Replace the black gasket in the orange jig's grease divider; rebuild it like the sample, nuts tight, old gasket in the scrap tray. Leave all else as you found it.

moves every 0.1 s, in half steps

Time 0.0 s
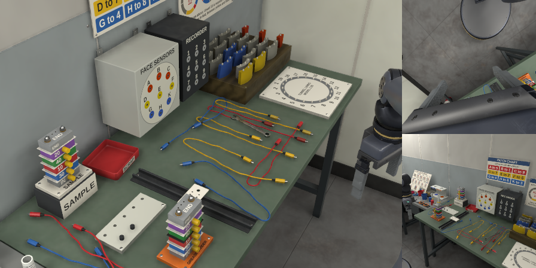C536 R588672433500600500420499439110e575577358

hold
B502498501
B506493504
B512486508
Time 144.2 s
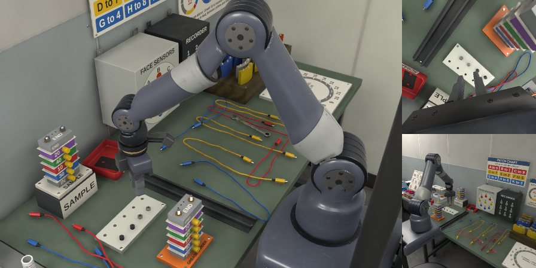C536 R458713469501600500547500412023e515593456

R502592500
R502564500500500502500
R504540501
R502518500
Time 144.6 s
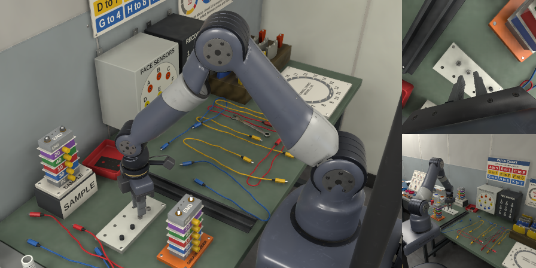C536 R458728469500600500547500412023e507601458

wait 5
R504498501
hold
hold
hold
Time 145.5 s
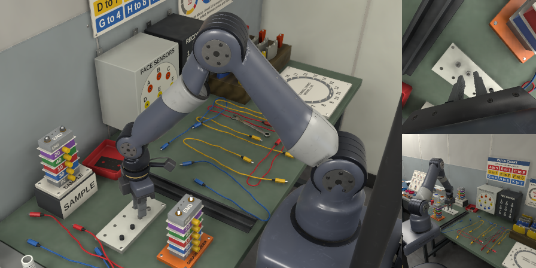C536 R458729469500600500547500412023e507602458

R500510502
R500522502
R500526502
R500520500
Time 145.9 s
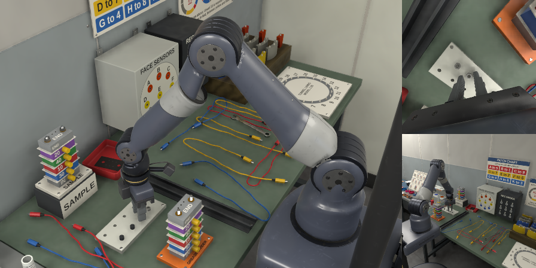C536 R458734469500600500547500412023e505604458

R502512500
hold
hold
hold
R502498500500500500477
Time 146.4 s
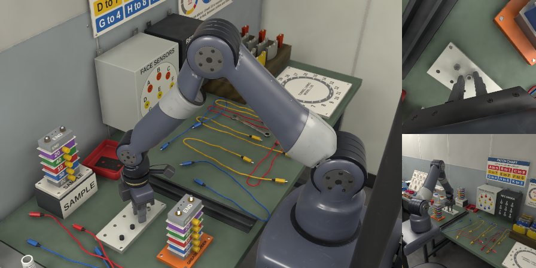C536 R458735469500600500547500412023e504605459

hold
hold
hold
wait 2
R502492500
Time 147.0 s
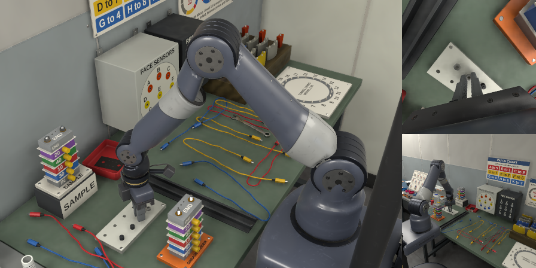C536 R458735469500600500547500412012e504605459

R504482501
R504460501
R502436500
R502416500
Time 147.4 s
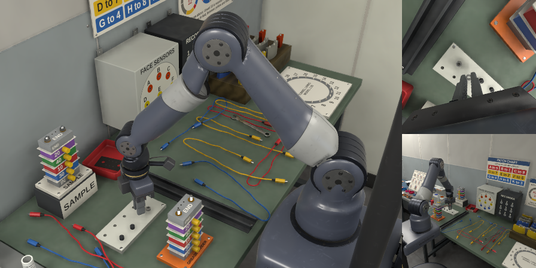C536 R458726469500600500547500412012e508600457

R502404500
R504400499500496500500
R507396495500488500500
R515408486500468500500
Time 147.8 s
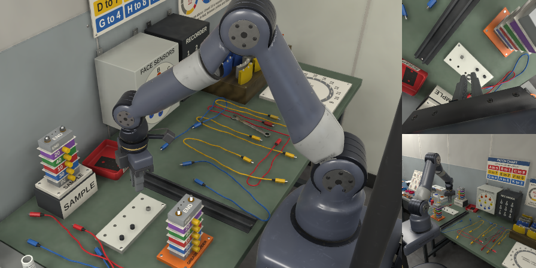C536 R458705469500600500551500414012e520590454

R526426472500436498500
R535450464500416498500
R538470460500406500500
R538486462500408500500
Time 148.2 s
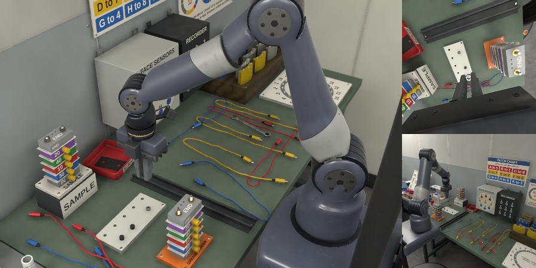C536 R465693462500600500589500455012e531583450

R538494460500404500500
R538498460500404500500
R536500462500408500500
R538500462500406498500
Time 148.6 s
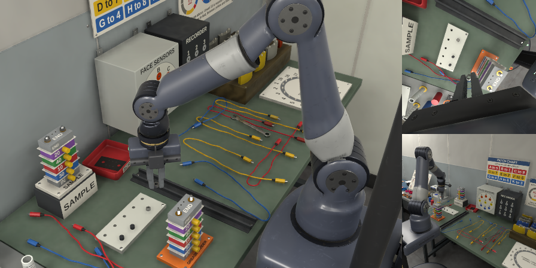C536 R472692453500600500597500525012e538580446

R538500462500406498500
R538498460500404500500
R538498462500406500500
R533500465500416500500
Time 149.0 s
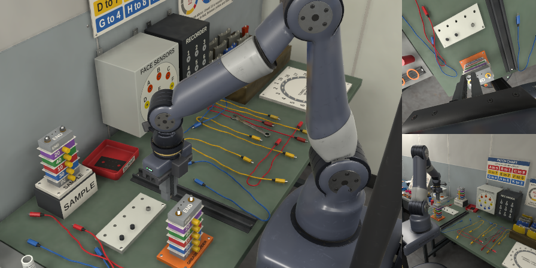C536 R479692445500600500563500578012e544577443

R528504471500428500500
R522510480498448500500
R512516490498470500500
R505516495500486500500
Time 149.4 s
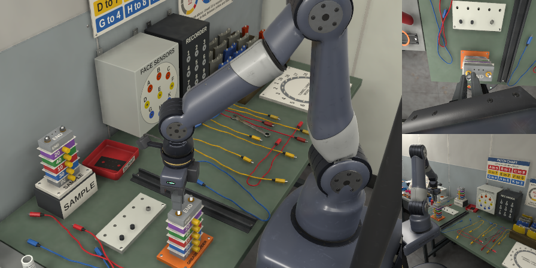C536 R485694439500600500519500598012e546577442

hold
hold
R502498502
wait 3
R500500502
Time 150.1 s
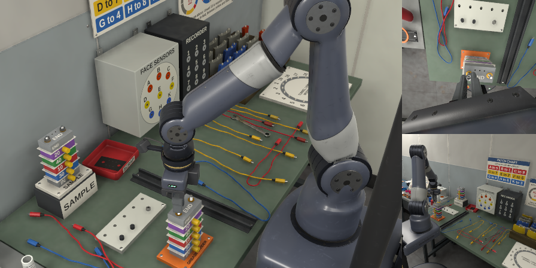C536 R485695439500600500517500599012e545577441

hold
hold
hold
R502506500
R502510500
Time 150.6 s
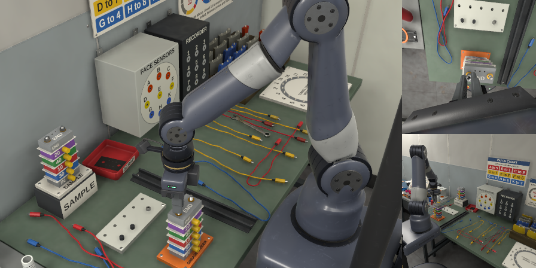C536 R485696439500600500517500599012e545577441

hold
hold
R502504498500502500500
R503500496500504500500
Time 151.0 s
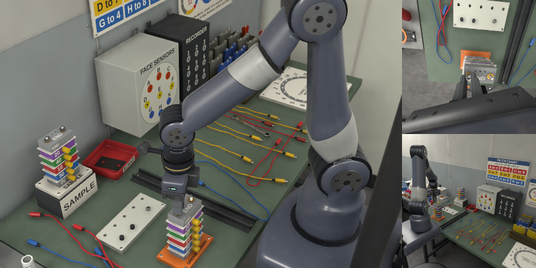C536 R485697439500600500518500598012e544577441

R500498502500498500500
R499498508498494502500
R499500506
R500498500500502500500
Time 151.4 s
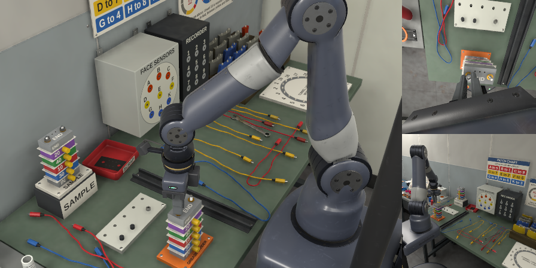C536 R485697439500600499516501599012e544577442

R500498500502502500500
hold
hold
R500504500
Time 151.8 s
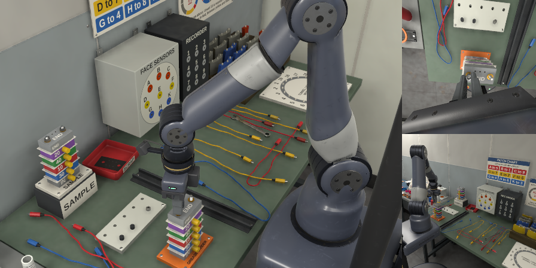C536 R485697439500600500517500599012e544577441

R500508500
R500508502
R500506502500508500500
R500504502500546502500
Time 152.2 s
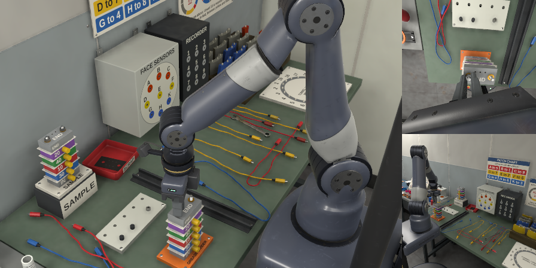C536 R485698439500600500523500597012e543578441

R500504502500586502500
R500504502500606500500
R500504502500610500500
R500504502500612502500
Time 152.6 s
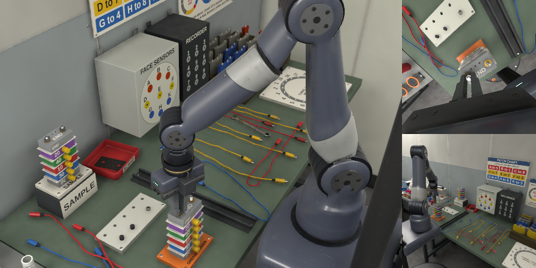C536 R485698439500600500585500553012e543578441

R500504502500610502500
R500504502500608500500
R500504502498610500500
R500504502500610502500
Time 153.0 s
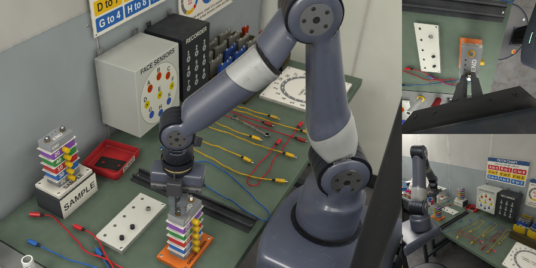C536 R485699439500600500599500484012e543578441

R502504502500610502500
R502504502500608502500
R502504502498610500500
R502504502498612500500
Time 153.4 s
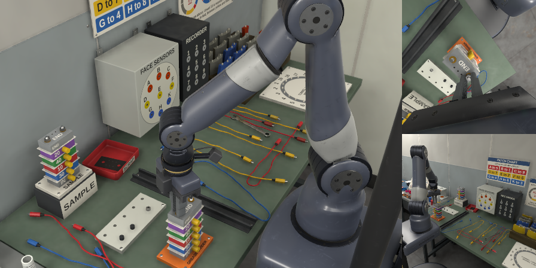C536 R485699439500600500546500411012e543578441

R502504502500610500500
R502504502500610500500
R502504500500610502500
R502504500500610502500
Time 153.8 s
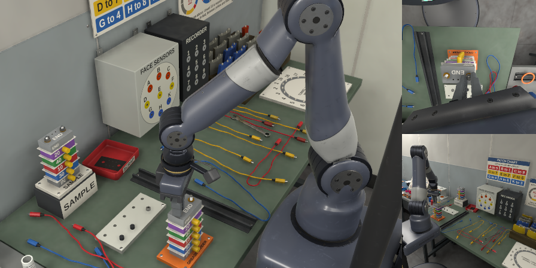C536 R485699439500600500476500403012e543578441

R502504500498608502500
R502504500498608500500
R502504500498608500500
R502504500498610502500
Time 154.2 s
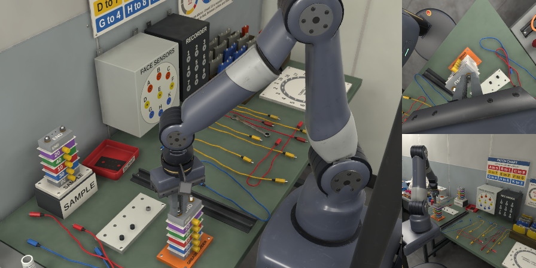C536 R485699439500600500413500451012e543578441

R502504500500610502500
R500502500500610500500
R500502500498610500500
R500502500498610502500
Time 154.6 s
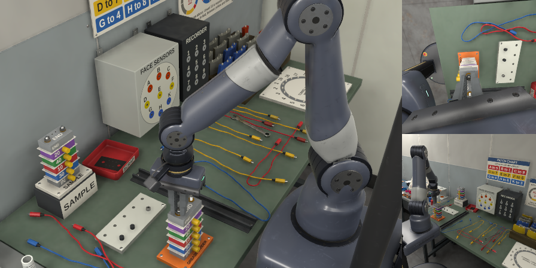C536 R485699439500600500405500531012e542578441

R500502500500608502500
R500502500500608502500
R500502500500600502500
R500502500500564502500
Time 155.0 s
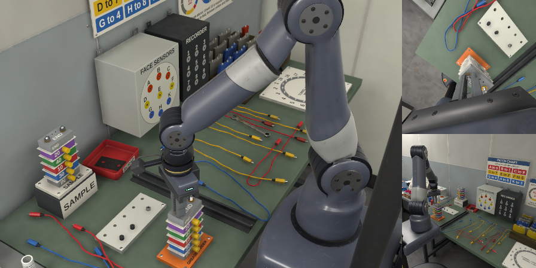C536 R485699439500600500461500592012e543578441

hold
hold
hold
R500502500500500500510
R500502500500500500508
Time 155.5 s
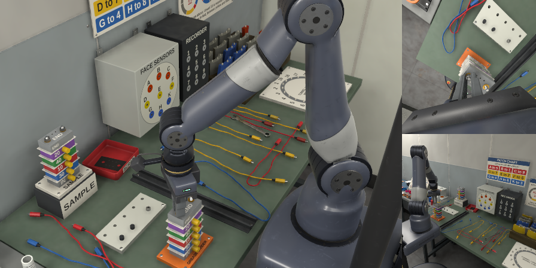C536 R485699439500600500465500594013e543578441

hold
hold
R502500502500476502500
R502500502500434500500
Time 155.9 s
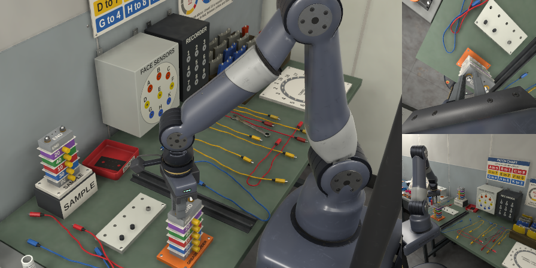C536 R485699439500600500458500591020e542578441

R500498500500406500500
R500498500500396500500
R502498500500392500500
R502500502500392500500
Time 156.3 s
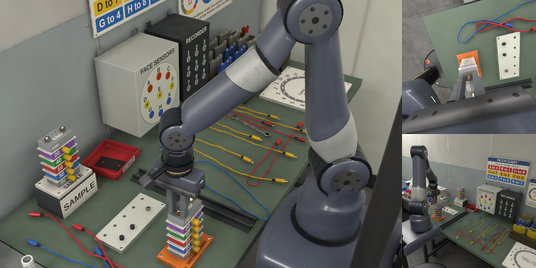C536 R485699439500600500407500537020e542578441

R502500502500394500500
R502498500500394500500
R502498500500392500500
R502500500502394500500
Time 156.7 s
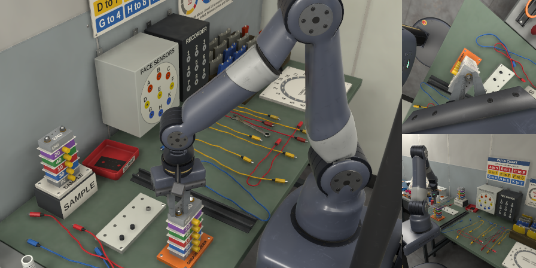C536 R485699439500600500409500458020e543578441

R502500502502396500500
R500498500500394498500
R500498500500394498500
R502500500500394500500
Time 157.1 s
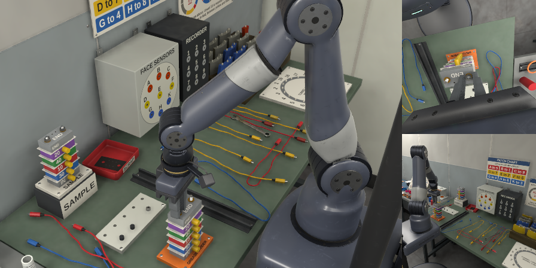C536 R485699439500600500465500406020e542578441

R502500502500392500500
R502498502500394500500
R502498500502394500500
R502498500502392500500
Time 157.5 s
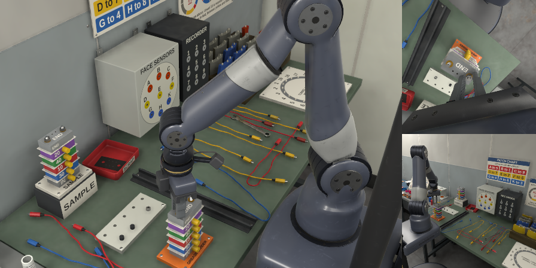C536 R485699439500600500545500410020e543578441

R502500500500394500500
R500500502500394500500
R502500502500394500500
R502498502500392500500
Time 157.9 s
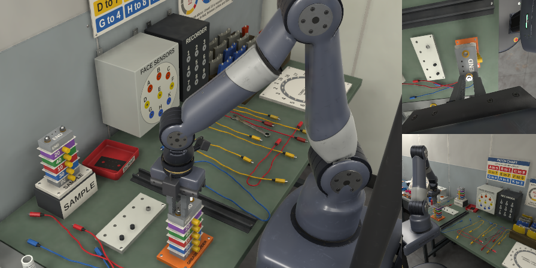C536 R485699439500600500596500471020e543578442

R502498500502396500500
R500498500502396500500
R502500500500394500500
R502500502500394500500
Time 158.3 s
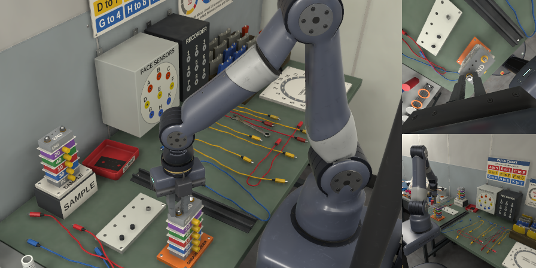C536 R485699439500600500592500539020e543578441

R502498502500416500500
R500498500500460500500
hold
R502500500
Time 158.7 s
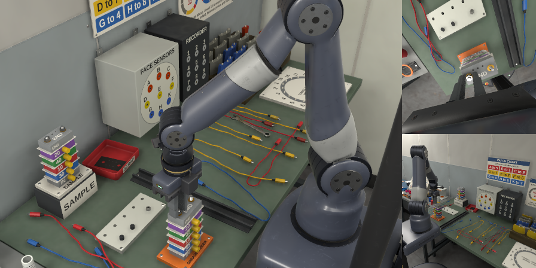C536 R485699439500600500564500577020e543578441

R502500502500500500480
hold
hold
R502498500
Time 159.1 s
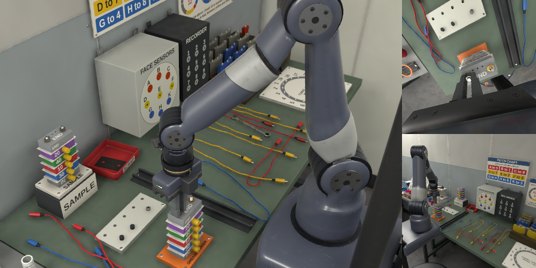C536 R485699439500600500564500577012e542578442

R502498500500526500500
R502498500500568500500
R502498500500596500500
R502498500500606500500
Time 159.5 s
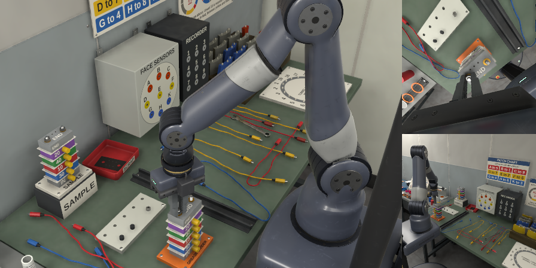C536 R485699439500600500590500543012e543578441

R502498500500606500500
R500498500500606502500
R500498500500606502500
R500498500500606502500
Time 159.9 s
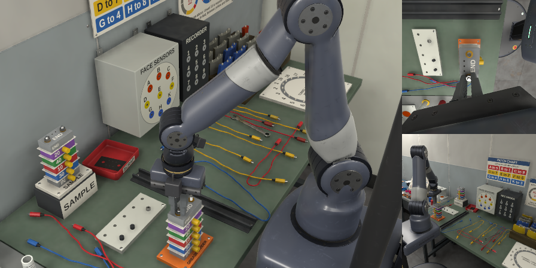C536 R485699439500600500594500465012e542578441

R500498500500608502500
R500498500500606502500
R500498500500604502500
R500498500500606502500
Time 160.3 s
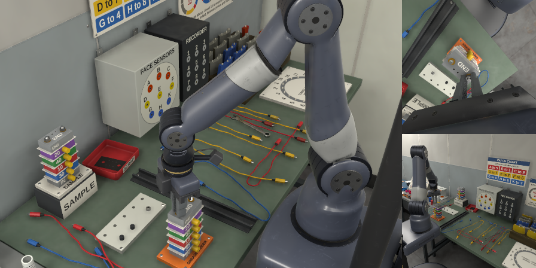C536 R485699439500600500540500408012e542578441

R500498500498608502500
R500498500500608502500
R500498502500606502500
R500498502500604502500
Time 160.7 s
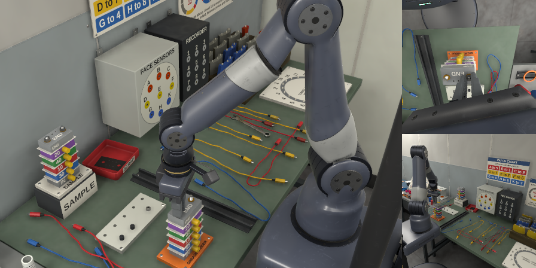C536 R485699439501600500462500408012e542578441

R500498502500608502500
R500498502500606502500
R500498502500606502500
R500498502500608502500
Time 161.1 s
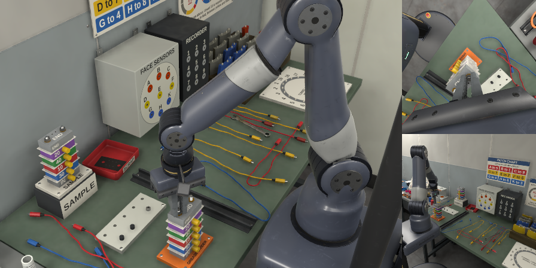C536 R485699439501600500411501455012e542578441

R500498502500606502500
R500498502500606502500
R500498502500606502500
R502498502500606502500
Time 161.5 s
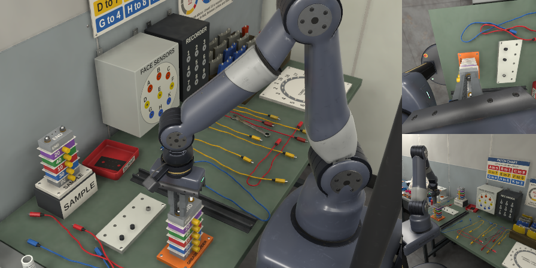C536 R485699439501600500410501543012e542578441

R502498502500604502500
R502498502500606502500
R502498502500584500500
R502498502500540500500
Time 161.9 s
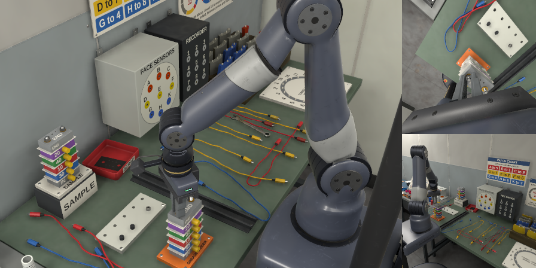C536 R485699439500600500456500590012e542578441

hold
hold
R502498502500500500510
R502498502500500500508
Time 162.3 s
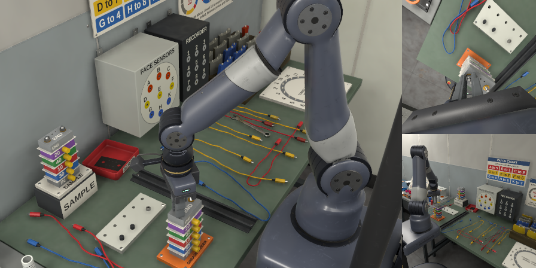C536 R485699439500600500466500594017e542578441

hold
R502500500
R502500500500492500500
R502500500500454500500
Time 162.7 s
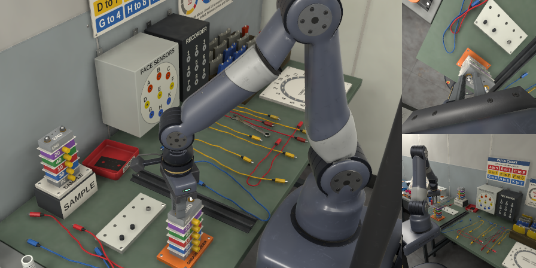C536 R485699439500600500459500591020e542578441

R502500500500414500500
R502498500500398500500
R502498500500396500500
R500498500500394500500
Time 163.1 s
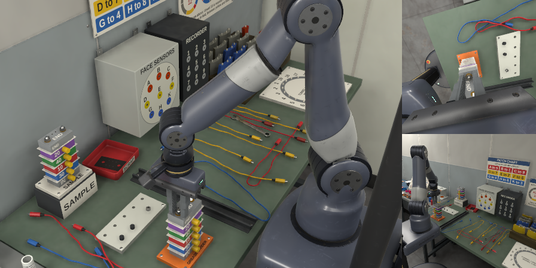C536 R485699439500600500412500548020e542578441

R500500502500392500500
R502500502500392500500
R502500500500394500500
R502498500502394500500
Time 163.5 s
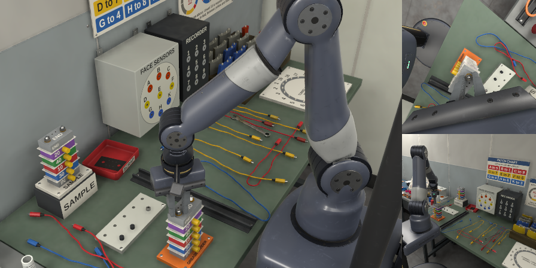C536 R485699439500600500405500469020e542578441

R502498500502392500500
R502500500500396500500
R502500502500394500500
R502498502500394500500
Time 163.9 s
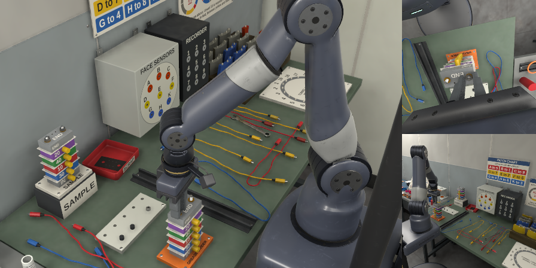C536 R485699439500600500466500406020e543578441

R502498500500394500500
R500500500500394500500
R500500502502396498500
R502498502502394500500
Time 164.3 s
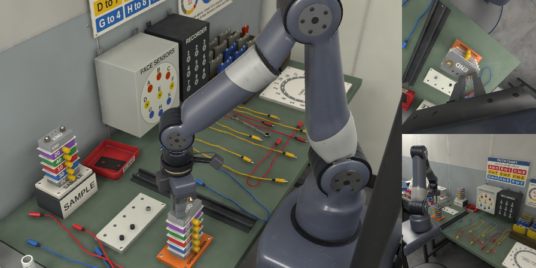C536 R485699439500600500544500410020e542578441

R502498500500394500500
R502500500500394500500
R500500500500394500500
R502500502500396500500
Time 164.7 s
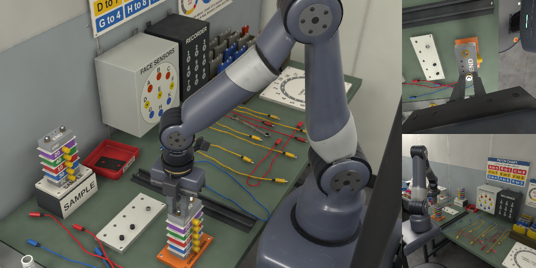C536 R485699439500600500596500471020e542578441

R502498502502396500500
R502498500502394500500
R502498500500394500500
R502500502500394500500
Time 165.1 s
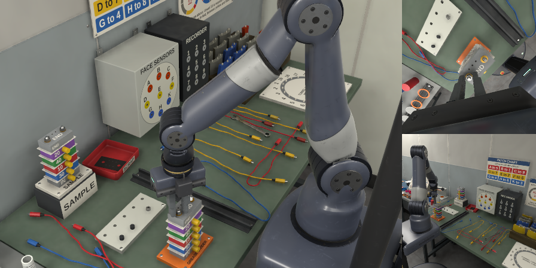C536 R485699439500600500588500548020e543578441

R502500502500400500500
R502500500500438500500
R500498500500478500500
hold
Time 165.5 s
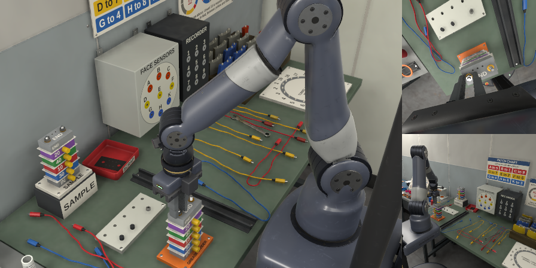C536 R485699439500600500564500577020e542578442

R502500500500500500480
hold
hold
hold
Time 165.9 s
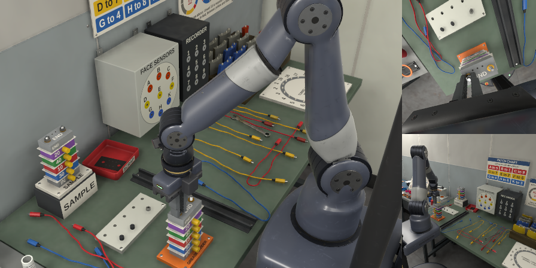C536 R485699439500600500564500577012e542578441

R500498500500508500500
R500498500500544500500
R500498500500584500500
R500498500500602502500
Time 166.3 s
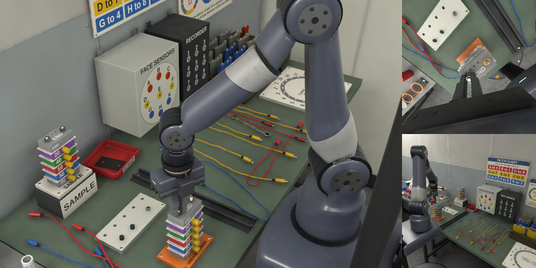C536 R485699439500600500590500544012e542578441

R500498500500606502500
R500498500500608500500
R500498500500606500500
R500498500500606502500
